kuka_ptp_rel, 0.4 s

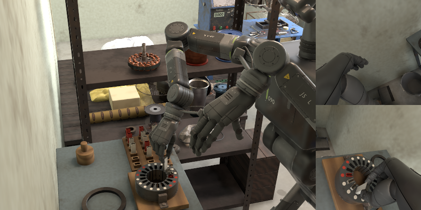R joints 95 52 -116 124 44 -44 61, 411 -128 110, 2 2 -100, 83 55 3, 4, tips 15 34 124, 16 62 125, 6 45 62, -10 42 56, -22 42 51. L joints 105 55 -63 113 82 -103 54, 424 239 431, 0 0 -100, -100 0 0, 96, tips 15 12 123, 21 -106 124, 4 -106 125, -13 -107 122, -28 -104 102. Torso joints 349. Camera 806 901 964, -29 -81 -50, -94 34 0

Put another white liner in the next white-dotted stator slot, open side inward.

R: PTP_REL {A1 -3.53, A2 -0.50, A3 0.09, A4 -1.37, A5 -3.92, A6 0.82, A7 1.37}
R: GRIP(0.0)
